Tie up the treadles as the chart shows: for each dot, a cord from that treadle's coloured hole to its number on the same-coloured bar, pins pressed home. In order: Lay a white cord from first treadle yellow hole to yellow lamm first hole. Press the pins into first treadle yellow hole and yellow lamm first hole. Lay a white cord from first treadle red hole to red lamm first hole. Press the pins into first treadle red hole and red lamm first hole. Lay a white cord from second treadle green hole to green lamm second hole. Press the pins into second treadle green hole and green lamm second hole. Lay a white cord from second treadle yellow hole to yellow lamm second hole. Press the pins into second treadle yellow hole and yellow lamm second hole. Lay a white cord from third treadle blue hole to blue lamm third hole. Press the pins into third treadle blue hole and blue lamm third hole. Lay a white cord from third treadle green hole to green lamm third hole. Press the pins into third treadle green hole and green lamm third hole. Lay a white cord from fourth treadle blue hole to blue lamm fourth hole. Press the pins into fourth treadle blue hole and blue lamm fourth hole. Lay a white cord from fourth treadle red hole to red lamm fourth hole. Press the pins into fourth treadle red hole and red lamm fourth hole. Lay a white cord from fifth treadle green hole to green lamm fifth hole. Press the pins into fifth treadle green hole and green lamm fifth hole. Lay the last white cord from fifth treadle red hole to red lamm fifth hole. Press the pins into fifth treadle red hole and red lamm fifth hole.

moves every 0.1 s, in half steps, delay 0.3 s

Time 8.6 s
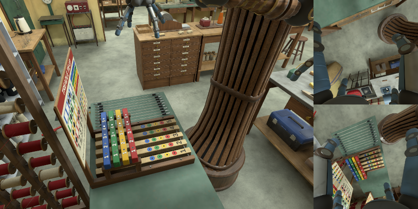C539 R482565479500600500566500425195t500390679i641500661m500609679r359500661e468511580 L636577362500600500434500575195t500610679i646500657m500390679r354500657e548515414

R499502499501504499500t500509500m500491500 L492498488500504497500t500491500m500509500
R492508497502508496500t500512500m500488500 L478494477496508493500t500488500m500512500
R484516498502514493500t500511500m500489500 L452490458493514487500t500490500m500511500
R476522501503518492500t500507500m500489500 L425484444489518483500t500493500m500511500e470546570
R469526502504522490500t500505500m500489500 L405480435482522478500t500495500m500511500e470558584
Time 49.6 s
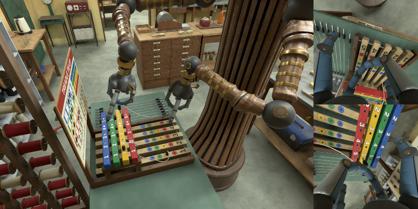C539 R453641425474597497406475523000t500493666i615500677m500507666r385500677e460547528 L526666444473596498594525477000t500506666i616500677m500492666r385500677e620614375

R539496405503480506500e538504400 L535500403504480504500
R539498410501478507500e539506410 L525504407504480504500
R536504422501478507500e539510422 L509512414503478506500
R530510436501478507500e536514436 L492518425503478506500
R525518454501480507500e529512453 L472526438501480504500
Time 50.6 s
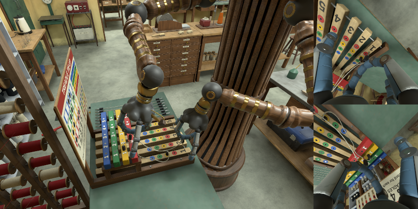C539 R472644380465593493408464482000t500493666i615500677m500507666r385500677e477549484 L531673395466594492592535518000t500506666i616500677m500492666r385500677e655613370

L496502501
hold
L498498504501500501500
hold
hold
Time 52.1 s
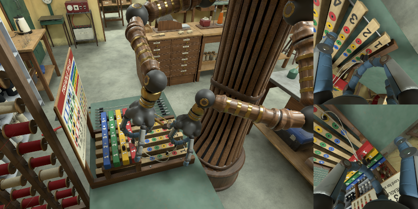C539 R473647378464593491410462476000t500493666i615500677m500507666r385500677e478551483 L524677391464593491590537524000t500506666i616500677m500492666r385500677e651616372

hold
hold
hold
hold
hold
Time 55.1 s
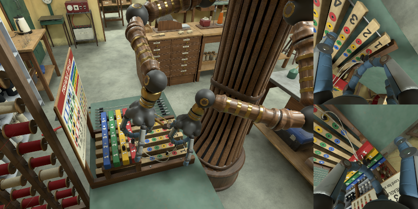C539 R473647378464593491410462476000t500493666i615500677m500507666r385500677e478551483 L524677392464593491590537524000t500506666i616500677m500492666r385500677e651616372

hold
hold
hold
hold
hold
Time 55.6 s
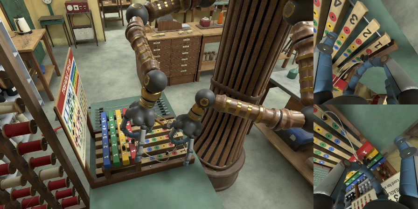C539 R473647378464593491410462476000t500493666i615500677m500507666r385500677e478551483 L524677392464593491590537524000t500506666i616500677m500492666r385500677e651616372

R498500504 L499500501
R498502504 L497504500
R496506504 L494506500
R494508506 L494508500
R493508507 L494510497
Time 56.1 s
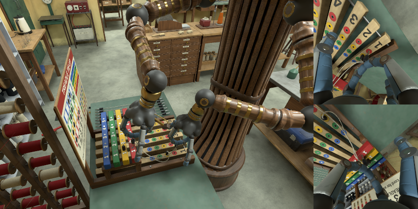C539 R473647378464593491410462476000t500493666i615500677m500507666r385500677e478551483 L524677391464593491590537524000t500506666i616500677m500492666r385500677e651616372

R491508505 L493510496
R491510505 L493510496
R494510506 L497508497
R503510506 L503508500
R510508504e504504496 L507508504
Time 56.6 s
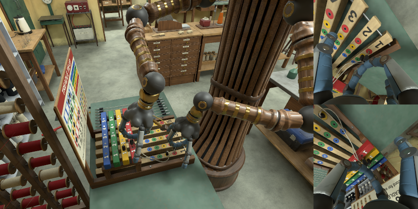C539 R471650379464593491410462477000t500493666i615500677m500507666r385500677e478552483 L522680390464593491590537524000t500506666i616500677m500492666r385500677e649617373

Re504498493 L507504504
R503498503
hold
L500498503
hold
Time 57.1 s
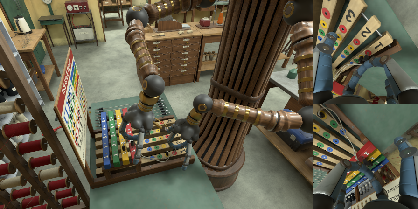C539 R471652379463593491410462476000t500493666i615500677m500507666r385500677e478553483 L523682390464593491590537524000t500506666i616500677m500492666r385500677e650618374

hold
hold
hold
R501508501 L500508503
R501518501 L500518503e496500501
R500530503 L500528503e496502504
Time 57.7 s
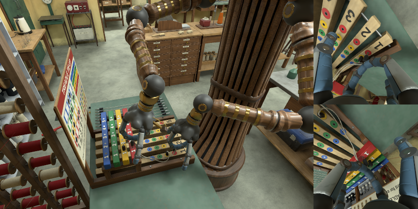C539 R471653379464593491410462476000t500493666i615500677m500507666r385500677e478553483 L523682390464593491590537524000t500506666i616500677m500492666r385500677e650618373

R500542503 L501538501e497508508
R498546504 L499538501
R496538501 L497538503
R496528501 L496524501
Rt500516487
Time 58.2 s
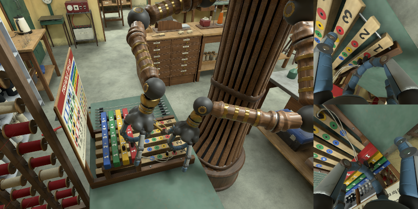C539 R472657379463593490410462477000t500493664i615500677m500507665r385500677e479556482 L523686390464593491589538524000t500505664i616500677m500491665r385500677e650619374

hold
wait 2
R496516501t500513488i503500499m500479483r497500499 L497516503t500488489i503500498m500521483r497500499
R496512501t500504493i515500493m500491490r485500493 L497510503t500497494i515500492m500510490r486500493
R498500504t500494497i519500490m500504496r481500490 L497500506t500508498i517500491m500497496r478500487
R498484510t500490500i522500486m500509499r478500486 L501484510t500511500i521500487m500492499r479500487
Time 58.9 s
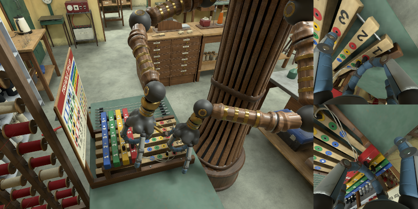C539 R472659379463592490411462477000t500493664i615500677m500507665r385500677e480558482 L523689390463593491589538524000t500505664i616500677m500491665r385500677e651619375

R502462523500502500500t500490500i516500489m500511500r484500489 L506462524499502499500t500511500i516500489m499490500r483500487
R503446541499506499500t500494502i513500490m500508502r487500490e477468528 L508446540497506500500t500506501i512500490m500493502r489500491
R497450561499510496500t500499500m500503501e469470546 L501448562497512497500t500501500i508500493
R484460579497518494500e465478559 L495460582497518494500
R469478595496526493500t500501500e460490580 L485476597496524493500
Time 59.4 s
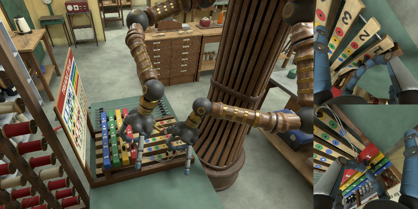C539 R471657381464593491410463477010t500484663i639500664m500514662r361500663e477556485 L523686391464593491590537523010t500516663i638500664m500486662r361500663e650619375

R459488605496530490500e461498590 L477488610495530491500e417490499
R452496612497532489500e465504597 L473496617495532489500e404490506
R452500615496534490500e469506601 L472500618495534489500e399492516
R453502616496534490500e475508604 L473500620495534491500e399492524
R453500616496534490500e482508606 L474498621495534491500e397490531
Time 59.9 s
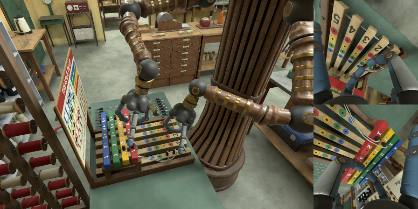C539 R466647403467594494406467496014t500483663i646500658m500517663r354500658e467550505 L521676415467594494594533504014t500517663i645500658m500483663r355500658e637617373

R453500613496536490500e487510606 L474500621495534491500e394488540
R455502612496536490500e493510603 L474500618496534490500e396486547
R455506612496534490500e499510603 L474502618496534490500e398486553
R455508609496534490500e505512601 L473504617496534493500e401482561
R456518605496534490500e510520592 L474508615496534493500e406482567
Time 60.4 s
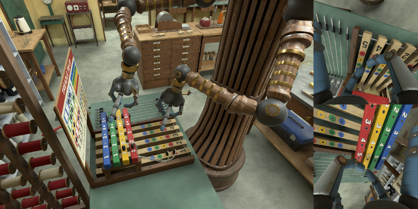C539 R453648435475597498407477529014t500483663i646500658m500517663r354500658e460551536 L513677448476597498593522471014t500517663i645500658m500483663r355500658e608614381

R459532599496534490500e516528584 L477514613496534493500e413482574
R459548594496534490500e519538573 L477524610496534493500e420482581
R458560587496534490500e522544564 L476530606496534490500e426480587
R460572582495534491500e524550554 L478536601496534490500e433482592
R457576577495534491500e524552546 L478536596496534493500e441482595
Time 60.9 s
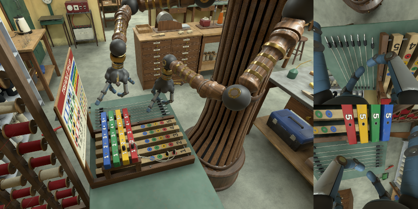C539 R440653465485599500420488559014t500483663i646500658m500517663r354500658e462555565 L506679481485599499580512441014t500517663i645500658m500483663r355500658e581609399

R452578568495534491500e523554530 L481536584496534493500e451482591
R446580559495534491500e520558512 L483534572496534493500e461482587
R438582545495532491500e516558490 L482532553497534494500e468484577
R431580532496532493500e512556472 L483530541497532494500
R433574522496530496500e507554458 L487526527497528494500
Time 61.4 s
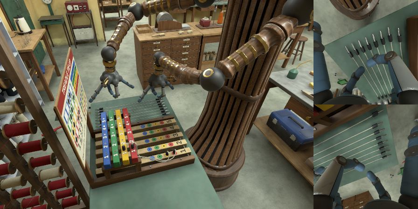C539 R427673487494600498443498582014t500483663i646500658m500517663r354500658e468568580 L499689509495600497557500418014t500517663i646500658m500483663r355500658e562603426

R442564517496524496500e504544452 L490520518497526494500
R459542512497516497500 L494514511499518496500
R477522505499510501500 L500508508499510499500
R492508500
R499498499500502503500
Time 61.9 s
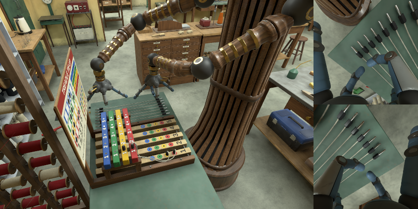C539 R409695496503600494469507595014t500483663i646500658m500517663r354500658e471583573 L495697519501600494530493405014t500517663i646500658m500483663r355500658e556599444

R501496499
hold
hold
hold
R504496499 L504500499
